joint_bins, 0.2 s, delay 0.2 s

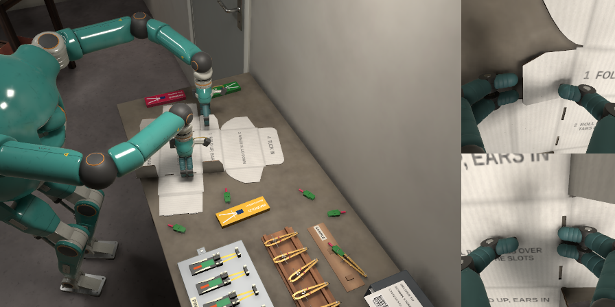R joints 109 32 -75 72 88 -86 142, 567 -1 -1, -1 2 -100, 19 -98 -2, 45, tips 0 -32 129, 12 30 130, -12 30 130. L joints 101 65 -75 81 -83 76 -40, 600 232 7, 3 -14 -99, 20 -97 14, 46, tips 0 32 129, 12 -31 131, -12 -31 131. Torso joints 381. Base. Camera 805 -866 986, -7 69 -72, 100 9 -1

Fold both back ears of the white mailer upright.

128 128 128 128 128 128 128 102 128 128 128 128 128 128 128 129 129 134 124 129 126 129 134 132 93 128 128 128 128 128 128 128 128 128 128 128 128 128
